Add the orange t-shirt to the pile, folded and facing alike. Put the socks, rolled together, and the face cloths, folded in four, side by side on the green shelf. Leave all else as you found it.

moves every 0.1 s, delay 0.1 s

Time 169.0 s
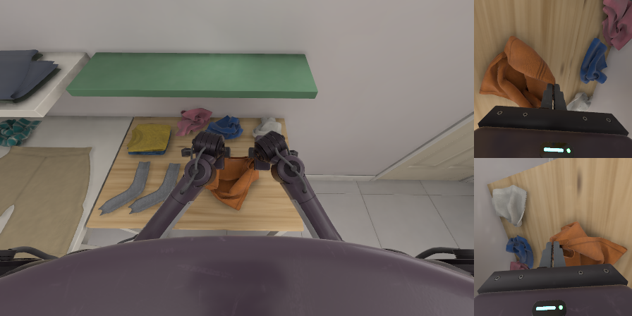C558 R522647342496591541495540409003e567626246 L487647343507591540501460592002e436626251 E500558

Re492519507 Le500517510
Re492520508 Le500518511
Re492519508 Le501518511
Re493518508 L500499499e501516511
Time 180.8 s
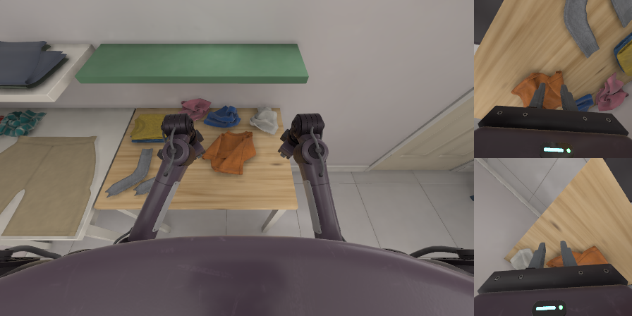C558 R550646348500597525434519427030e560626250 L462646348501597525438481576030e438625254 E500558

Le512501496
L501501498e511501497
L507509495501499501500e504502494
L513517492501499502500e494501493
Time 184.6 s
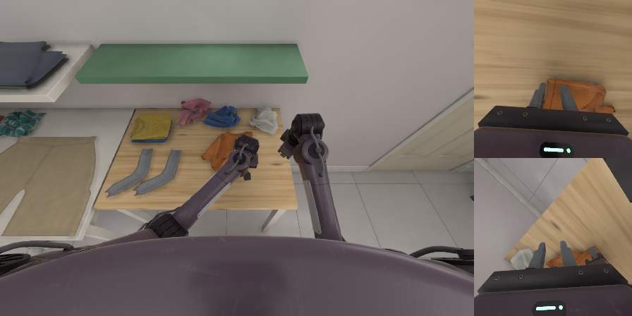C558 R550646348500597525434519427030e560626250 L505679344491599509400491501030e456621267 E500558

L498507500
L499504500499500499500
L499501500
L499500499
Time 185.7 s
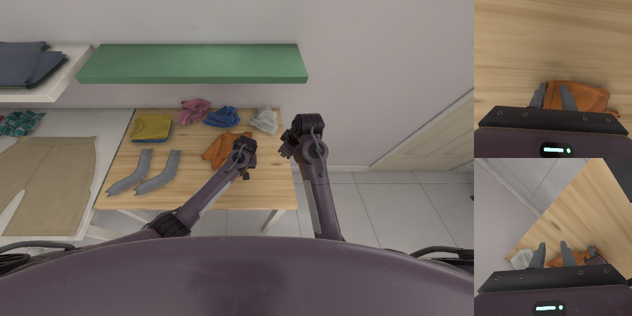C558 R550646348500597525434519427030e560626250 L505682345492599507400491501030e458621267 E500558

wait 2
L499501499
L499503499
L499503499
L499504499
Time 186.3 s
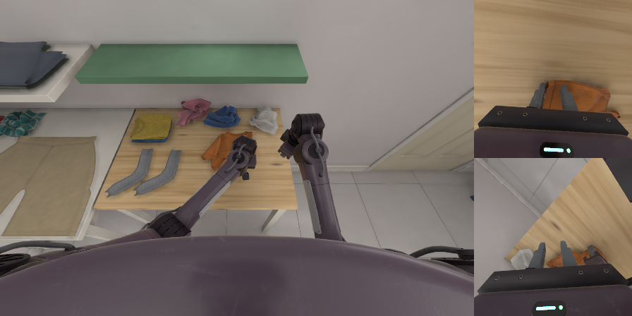C558 R550646348500597526434519427030e560626250 L505682345492599507400492501030e458621267 E500558

hold
hold
hold
L499503499500500501495
hold
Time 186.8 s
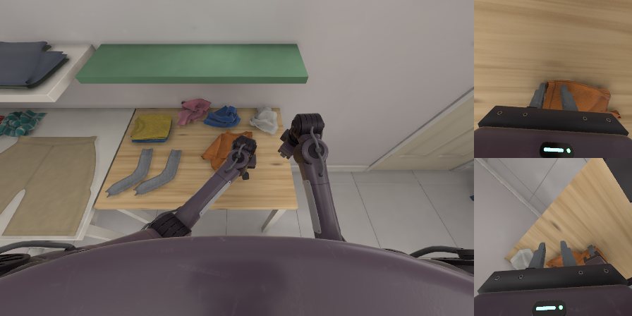C558 R550646348500597526434519427030e560626251 L505682345492599507400492501030e459621267 E500558

hold
hold
L498503499501500501496
hold
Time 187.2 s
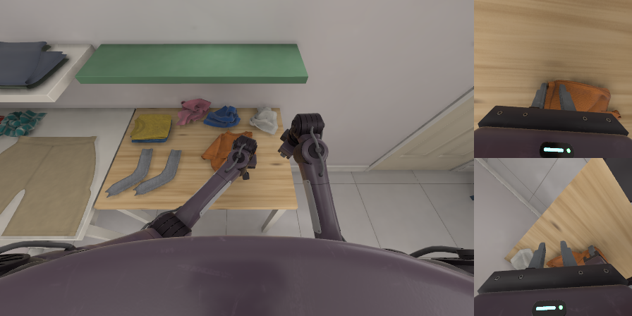C558 R550646348500597526434519427030e560626250 L505682345492599507400492501021e458620267 E500558

hold
hold
L497503499500500500496
hold
L497503499500499501495
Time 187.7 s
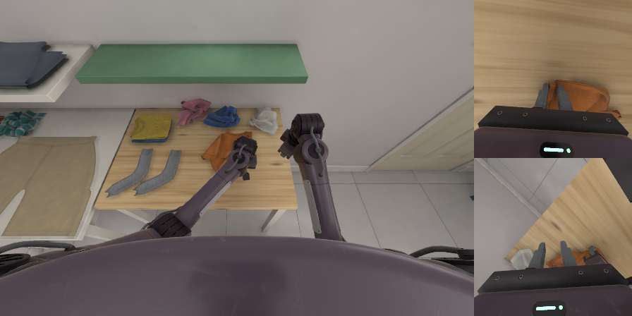C558 R550646348500597525434519427030e560626250 L505682345492599507400492501017e458621267 E500558

hold
L497503499500500501496
hold
L497502499500500500497
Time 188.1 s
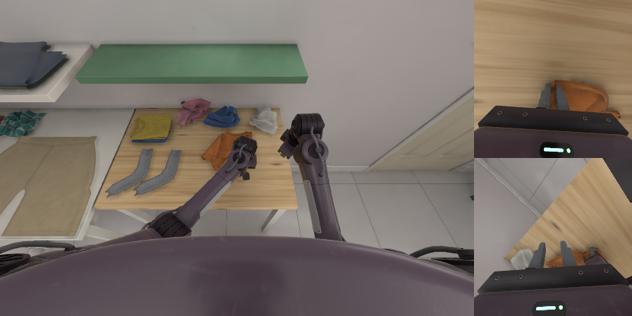C558 R550646348500597525434519427030e560626250 L505682345491599507400491501009e458620267 E500558

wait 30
L498503499
hold
L498502499
hold
hold
hold
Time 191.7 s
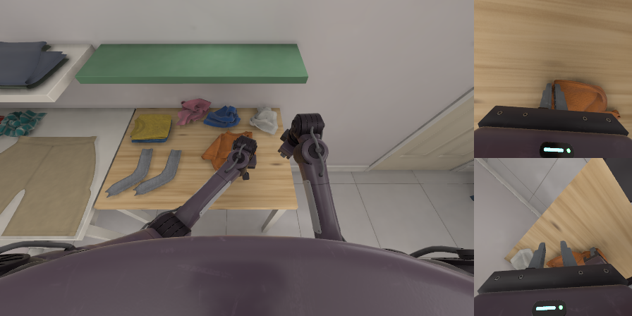C558 R550646348500597526434519427030e560626250 L505682345491599507400491501005e458621267 E500558

hold
hold
hold
hold
hold
hold
hold
hold
L499503499
hold
L498502499
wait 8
L498494494501503500500
L496487489503507499500
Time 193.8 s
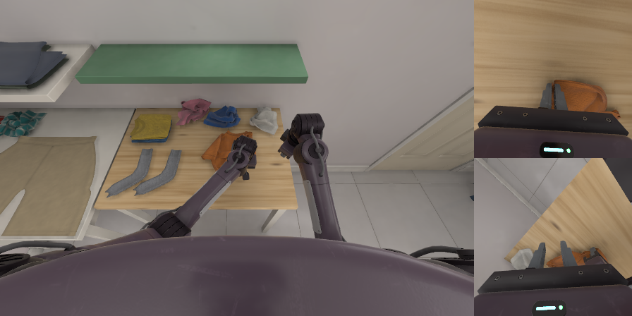C558 R550646348500597525434519427030e560626250 L504682345491599507400491502004e458620267 E500558

L495482485504510499500
L493480483504511499500
L493480482503512500500
L492482481503514500500
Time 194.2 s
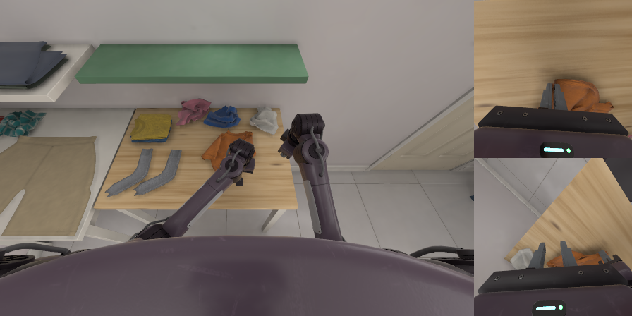C558 R550646348500597526434519427030e560626250 L502674338494599514402492516004e451624261 E500558

L490483480503515501500
L487483480502516502500
L485484480502516502500
L484486479503517502500
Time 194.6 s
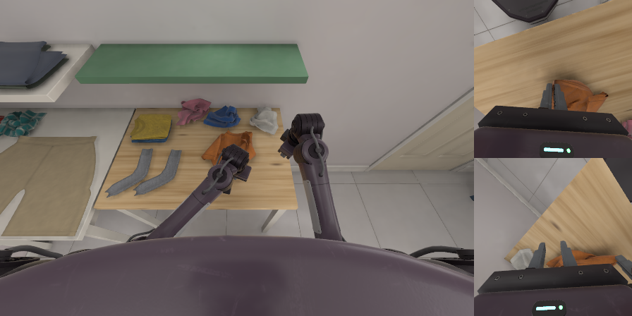C558 R550646348500597525434519427030e560626250 L498667330496598519408489539004e441626254 E500558

L483488480503517501500
L483489480503517501500
L483490480502516503500
L483491481502516504500
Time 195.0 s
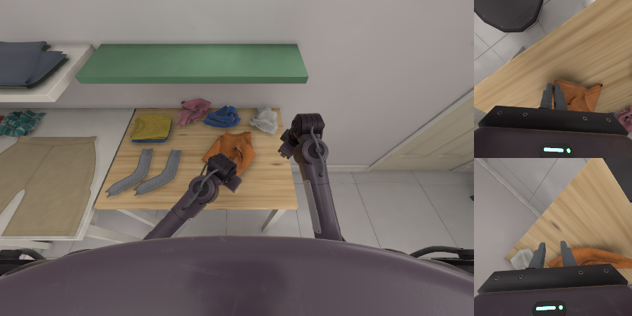C558 R550646348500597525434519427030e560626250 L491661321500597524422485561004e432626243 E500558

L484493482501515504500
L484494483500514503500
L484495484500513503500
L485495485501512503500
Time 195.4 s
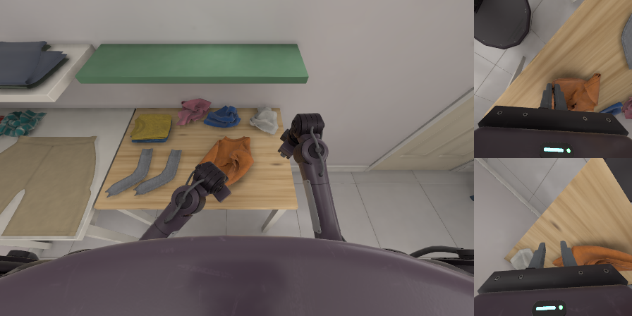C558 R550646348500597525434519427030e560626250 L483658314501597525438480576004e426625234 E500558

L487496488501510503500
L490498490500508503500
L494499494
hold
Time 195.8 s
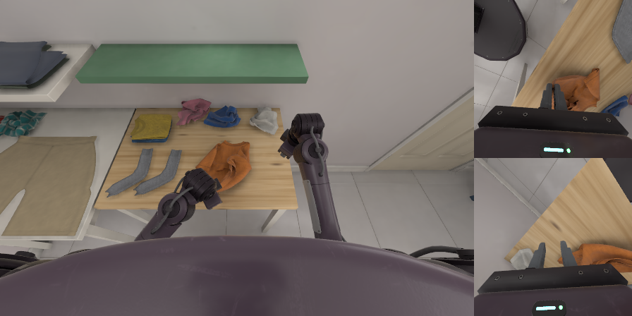C558 R550646348500597525434519427030e560626251 L478657309500597526451477584004e423623227 E500558

L501499499500500500500
hold
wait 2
L500500499
hold
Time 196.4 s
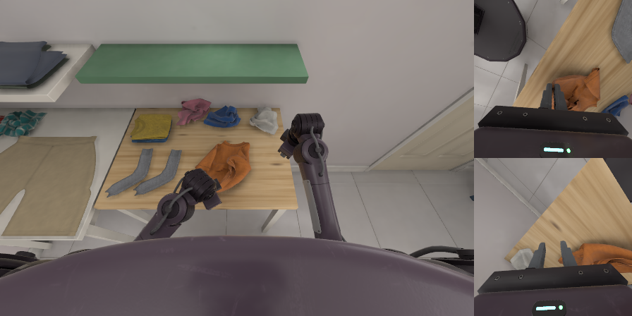C558 R550646348500597525434519427030e560626251 L478657309500597526451477584004e422622226 E500558

hold
L500500499
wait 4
R499498499502501501520 L502495501502503501500
R498497498504502502500 L503491504504505502500
R498497498506503503500 L502488506506506503500
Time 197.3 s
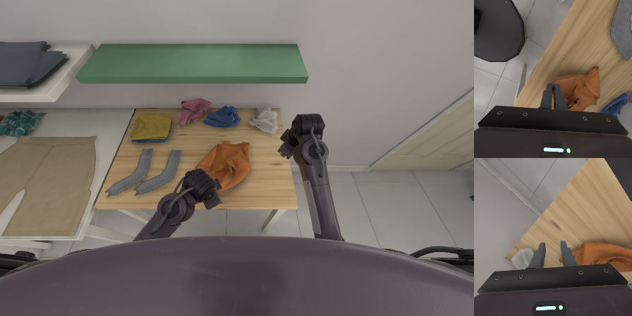C558 R550646348500596527433520428030e560626250 L479656310500596528454475585004e422622227 E500558

R497497498507503504500 L502486508506507503500
R496497497507504504500 L503483509507509504500
R497496497507504504500 L503481510508509504500
R496496497508504504500 L503479512508509504500
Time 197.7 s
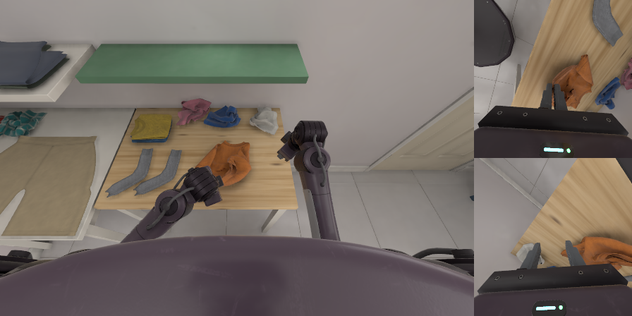C558 R549645347496593537428523434050e558627244 L480649314498593538466464587004e417621234 E500558

R495496497509504505500 L503477513508511505500
R494496496510505505500 L502474514509511505500
R493495496510505505500 L502472515509511505500e501500514
R492495496510505506500 L502471517509512505500e503501513
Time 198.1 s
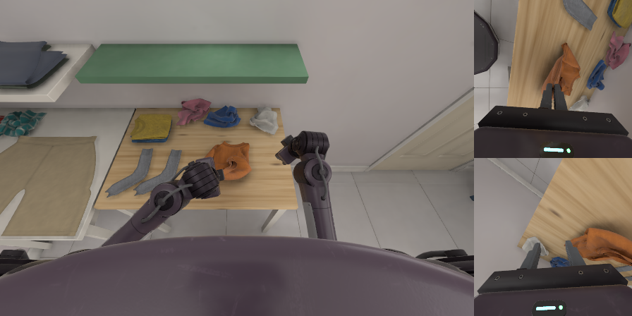C558 R546643346493586550422526443050e555627235 L481639320499587549482451585004e413620242 E500558

R493496496509505505500 L501471517509511505500e502500512
R496497497506503503500e500498487 L500482510506507503500e501500508
Re506499496 Le501500503
Re511500501 L501499499501500500500
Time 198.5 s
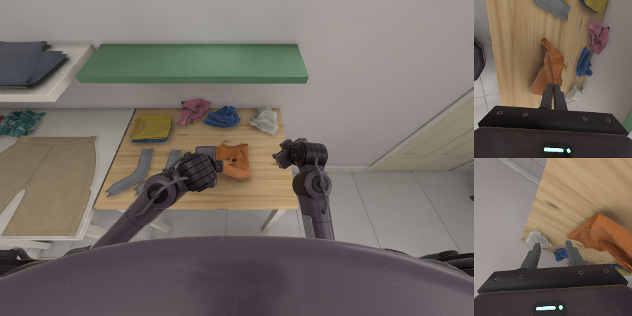C558 R544642345490580559418527450050e553626227 L481629326501581558497442581004e414620246 E500558

Re513500503 Le501500501
Re513501505
Re513501506
Re513500507
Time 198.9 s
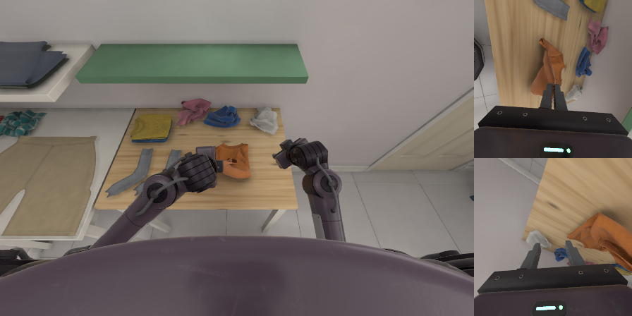C558 R544642345491580559418527450050e559626228 L481630326501581558496442581004e414620246 E500558

Re514500509
R498498498502500502510e516499503 L500492504503501501500
R494497497506501505500e520497491 L500477514508501501500
R491496495508501508500e518495484 L499465521512501501500
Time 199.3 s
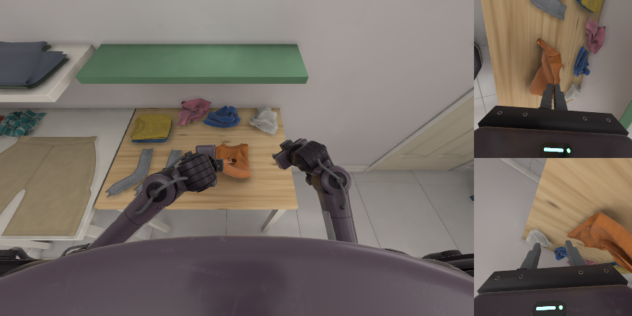C558 R543641345489578561417527451050e567626230 L481627328501579561497439579004e413620247 E500558

R490495494508500510500e508496482 L498461523514501501500
R489495494508499511500e497497482 L498460524514501501500
R488496495508498511500e492497482 L497459525514501501500
R488496495507498511500e493496483 L496459524514501500500
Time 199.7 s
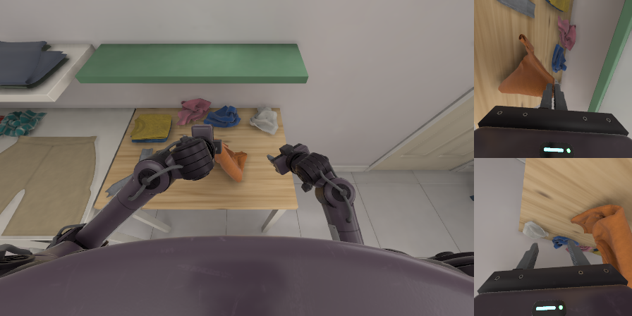C558 R539639343478568570414520454060e571624222 L481610339501565576499424565004e410616259 E500558

R488496494507498510500 L496460521513501500500
R488496494507498510500 L496461518512501501500
R488496493507499510500 L496462514511501501500
R488496493506499509500 L495464512510500500500
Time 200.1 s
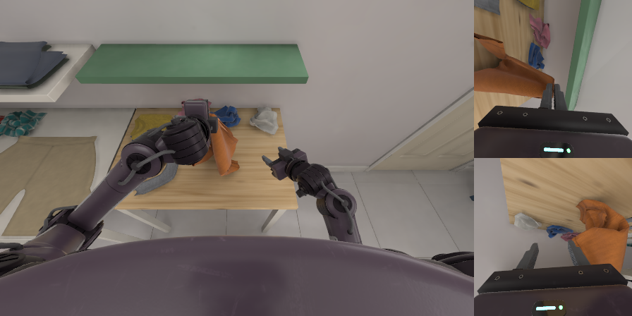C558 R533638341466555576412511453060e568622214 L479593348501550587501413550004e407610269 E500558

R488496494506498508500 L494465511510500499500
R489497495505498508500 L493468509509500500500
R489498495505499507500 L493471507507500500500
R491498495504499506500 L494474506506500500500
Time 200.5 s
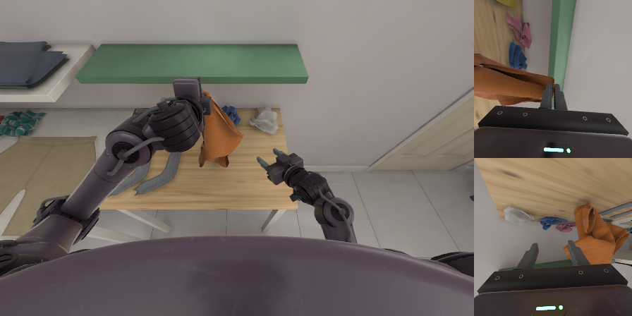C558 R528637339458544579412504452060e566620208 L476578353501537593501407537004e406606274 E500558

R492498495504499505500 L495477504506500500500
R495498497503500504500 L496483502505500500500
R498499498 L498492500
hold
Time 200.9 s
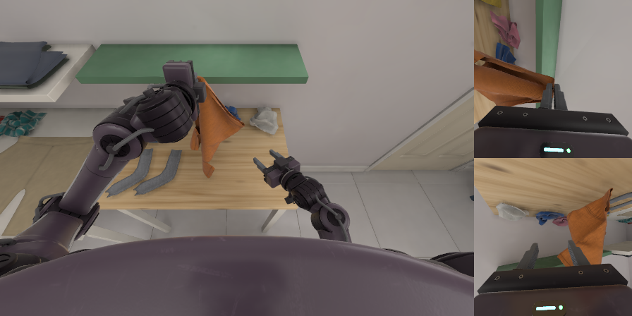C558 R525636338455537581413500451060e564619205 L474570355502531595501405531004e406604276 E500558

L501499499
hold
hold
hold
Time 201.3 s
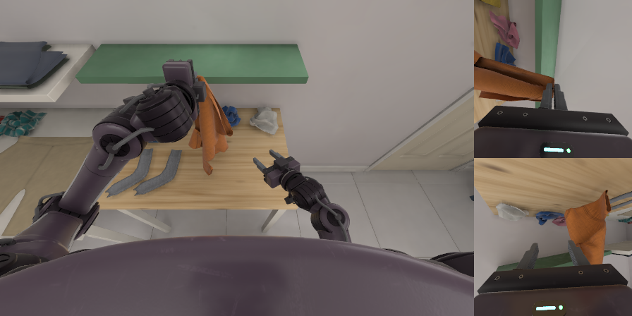C558 R525636338455537581413500451060e564619205 L474570355502531595501405531004e406604276 E500558

hold
hold
hold
hold
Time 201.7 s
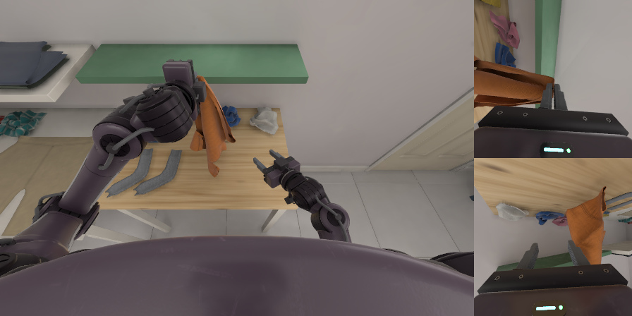C558 R525636338455537581413500451060e564619205 L474570355502531595501405531004e406604276 E500558

hold
hold
hold
hold
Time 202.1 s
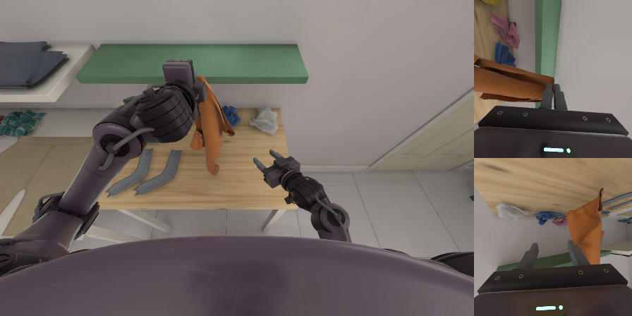C558 R525636338455537581413500451060e564619205 L474570355502531595501405531004e406604276 E500558

hold
hold
hold
hold
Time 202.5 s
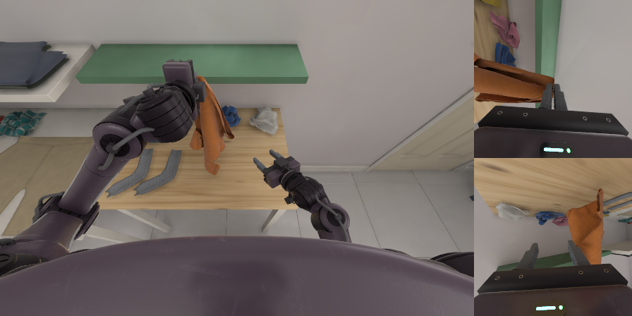C558 R525636338455537581413500451060e564619205 L474570355502531595501405531004e406604276 E500558

hold
hold
hold
hold
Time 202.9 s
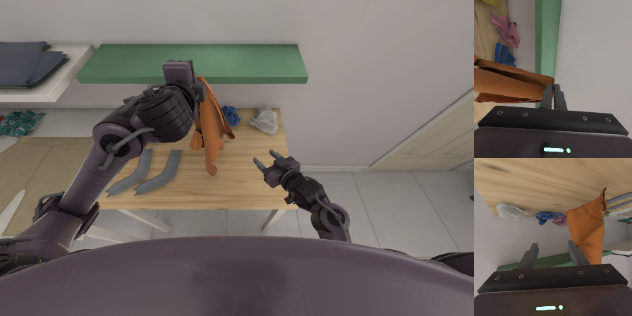C558 R525636338455537581413500451060e564619205 L474570355502531595501405531004e406604276 E500558

hold
hold
hold
hold
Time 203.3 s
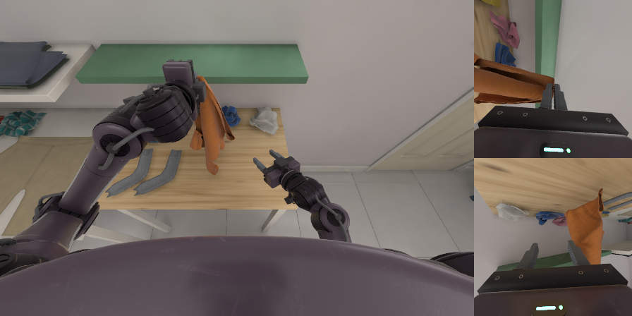C558 R525636338455537581413500451060e564619205 L474570355502531595501405531004e406604276 E500558

hold
hold
hold
hold
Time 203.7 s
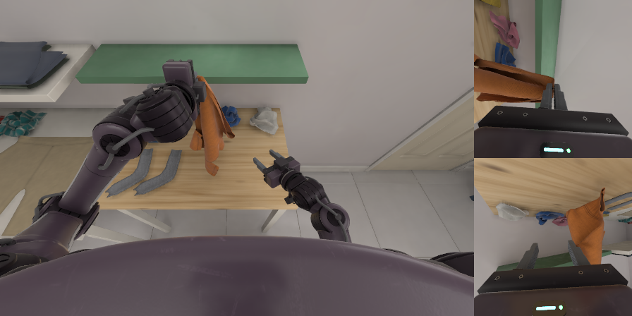C558 R525636338455537581413500451060e564619205 L474570355502531595501405531004e406604276 E500558

hold
hold
hold
hold
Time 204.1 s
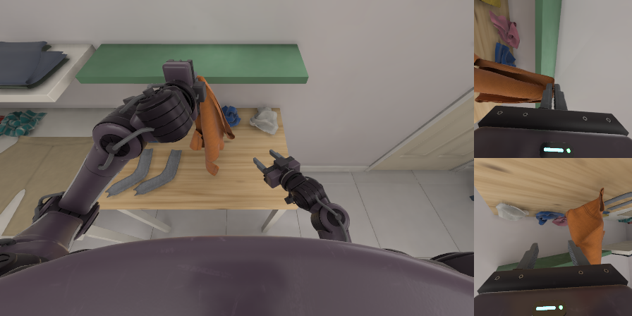C558 R525636338455537581413500451060e564619205 L474570355502531595501405531004e406604276 E500558

hold
hold
R495496501500497500510
R490493502501494501500
R487492504501493501500
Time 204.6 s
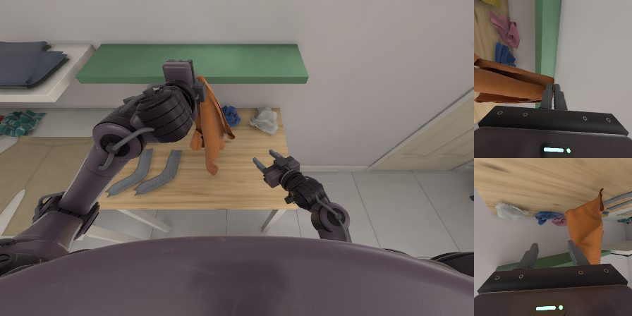C558 R524636338453537580414500450060e565619207 L474570355502531595501405531004e406604276 E500558

R485490505501492501500
R483489505501490501500
R482488505501490501500
R482487506502490501500
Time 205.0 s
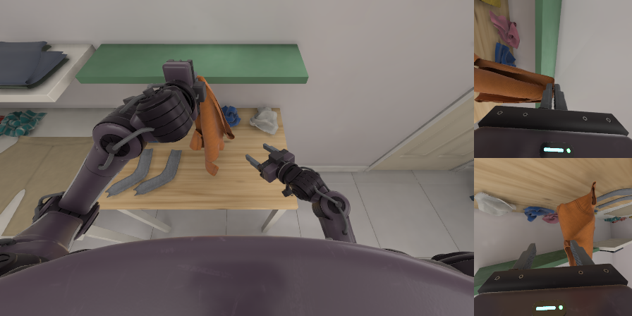C558 R518632340443535574421500439070e569622215 L474570355502531595501405531004e406604276 E500558

R481488505502489502500
R482488505501490502500
R484489505501491501500
R487490503501492501500
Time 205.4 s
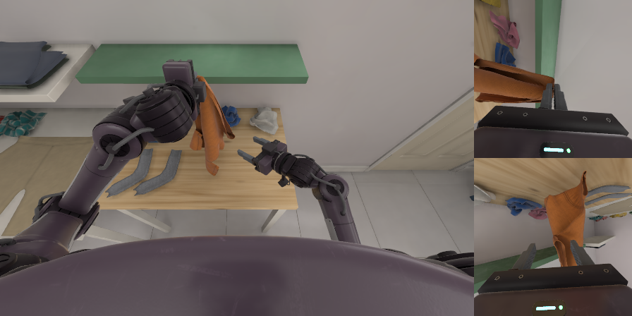C558 R509627343432532565431499428070e572625226 L474570355502531595501405531004e406604276 E500558

R490493502501494501500
R494496500
R498498499500499500500
hold
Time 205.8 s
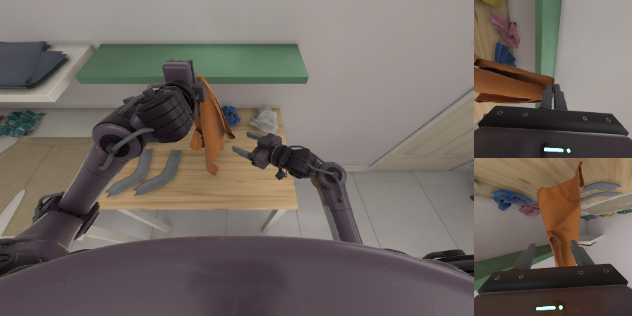C558 R505624345426531560437500422070e573625233 L474570355502531595501405531004e406604276 E500558

hold
R497501502500500500482
R493502505
R490503508
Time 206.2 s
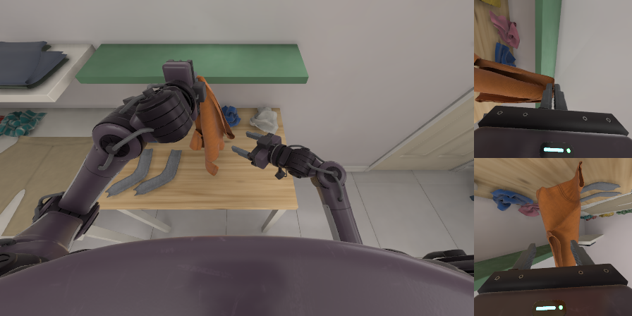C558 R504624345426531559438500422070e573626234 L474570355502531595501405531004e406604276 E500558

R488504509e489503510
R486504509
R486504509
R487504509
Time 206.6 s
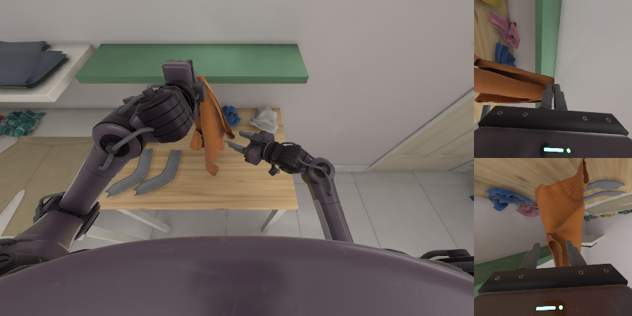C558 R499626349426531559438499422052e569626238 L474570355502531595501405531004e406604276 E500558

R489504509
R490503507
R492502505
R495501502
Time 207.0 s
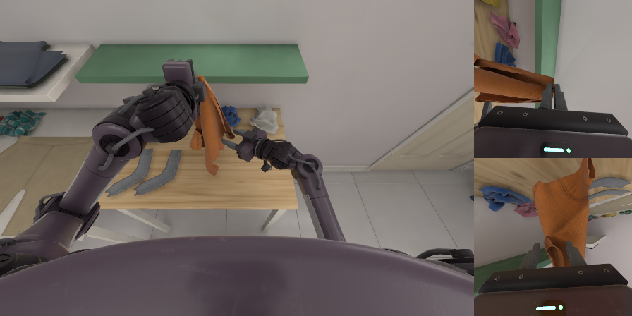C558 R494628354426531559438499422052e565627242 L474570355502531595501405531004e406604276 E500558

hold
hold
R501499499500500500460
R501499499500500500460
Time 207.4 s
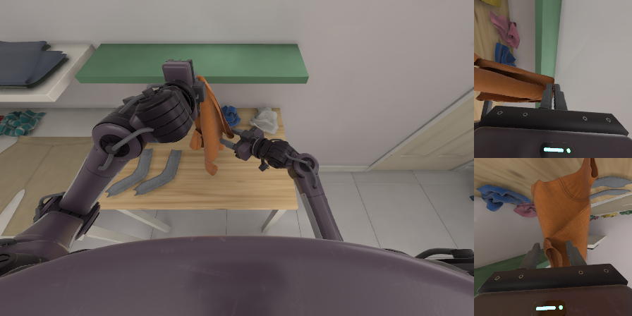C558 R492628355426531559438500422052e565627243 L474570355502531595501405531004e406604276 E500558

R501499499501500500460
hold
R501500499500500500460
R500500499500500500490
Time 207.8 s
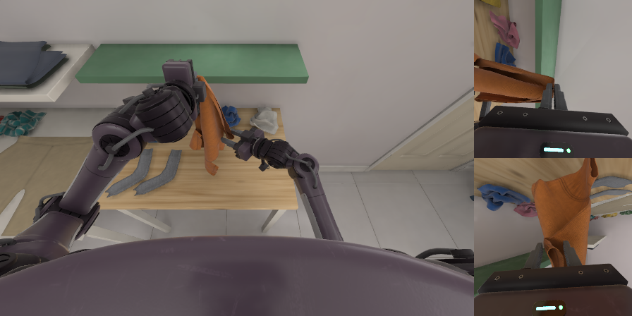C558 R492628355426531559438500422034e565627243 L474570355502531595501405531004e406604276 E500558

R500499499500500500490
R500499498500500500494
hold
R501499499
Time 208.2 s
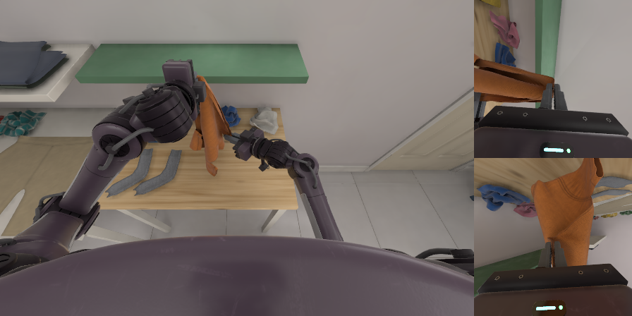C558 R492628355426531559438500422006e565627243 L474570355502531595501405531004e406604276 E500558

hold
hold
hold
hold
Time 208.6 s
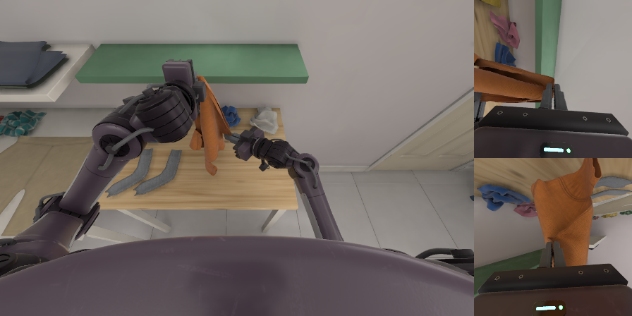C558 R492628355426531559438500422003e565627243 L474570355502531595501405531004e406604276 E500558

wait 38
R503499499501501499500 L500499499
R505498500503502497500 L499499500
R506497500504502496500
R507496500504502496500 L500499500
R508495500505502495500 L499499500
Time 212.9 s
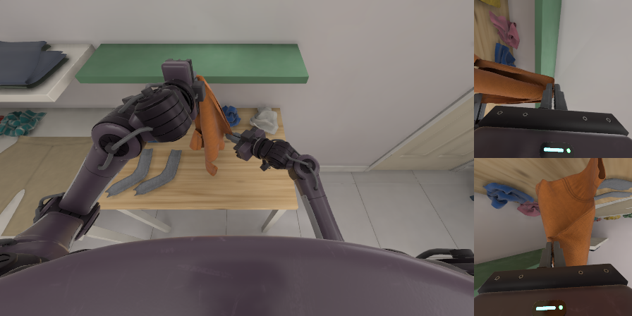C558 R494627355428532562436505423003e566627242 L474570355502531595501405531004e406605276 E500558

R509494501505503494500 L499499500
R509493501506503494500 L499499500
R510493501506503494500 L498499501500499500500
R511491501506504494500 L498499501
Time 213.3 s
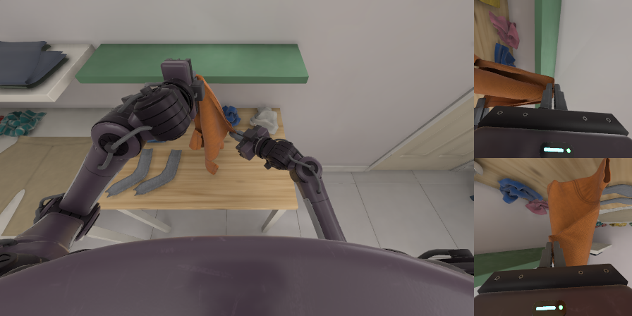C558 R498625356433533567434516427003e567627240 L473570356502531595501405531004e406605275 E500558

R512491501507504493500 L498499501
R513489501507504493500 L498499501
R514488502507504493500 L498499501
R515488502507504491500 L498499502
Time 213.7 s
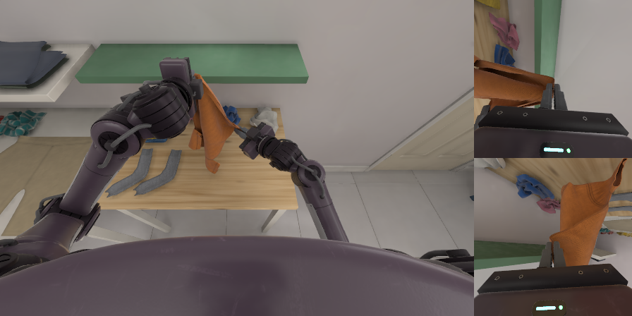C558 R503621357441532574433530433003e570626237 L472570357501531595500405531004e406605275 E500558

R516487502507505490500e503499497 L498499502
R517485502507505488500e503499499 L498499502
R518482502507505486500 L497500501
R519479503508506485500 L497500502
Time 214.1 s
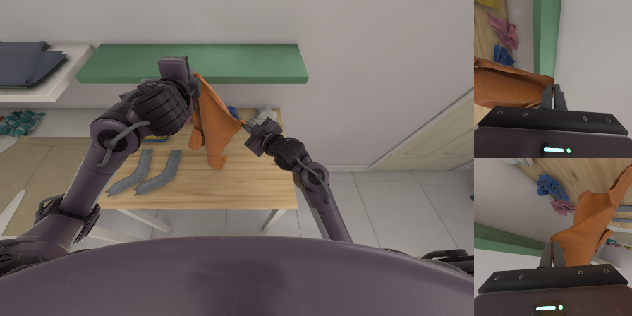C558 R510616358451532581435548441003e572626236 L471570359501531595500405531004e406605275 E500558

R520478503508506484500 L497500502501500500500
R521477502507505484500 L497501502
R520476502507505485500 L497501503
R518476503507506485500 L497500503
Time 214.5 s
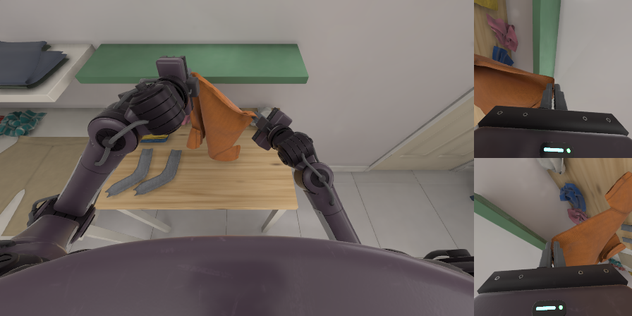C558 R518607360466533588444568453003e577625238 L470571360501530595500405530004e404604274 E500558

R516477503507506485500 L498500502501500500500
R514478502506505486500 L498501502
R511479502504503487500 L497501502
R510479502503502487500 L498501502
